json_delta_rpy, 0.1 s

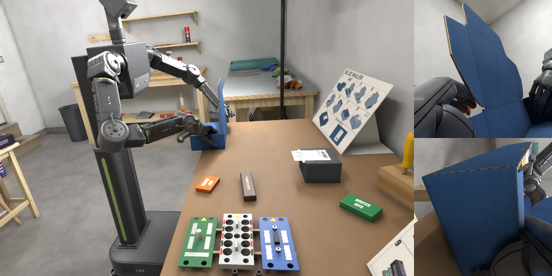R 457 -113 886, 64 -2 -77, -2 100 -5, 3, tips 10 30 104, 14 45 104, 2 46 104, -10 45 102, -23 45 91. L 487 128 912, -1 -88 -48, -42 44 -80, 81, tips 15 10 103, 18 -90 104, 3 -89 106, -10 -90 102, -23 -87 86. Base. Camera 619 -1187 1360, -16 91 -38, 99 14 -10

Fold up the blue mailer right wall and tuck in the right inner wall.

{"right": {"position": {"x": -0.1, "y": 0.1, "z": -2.3}, "grip": 0.00}}
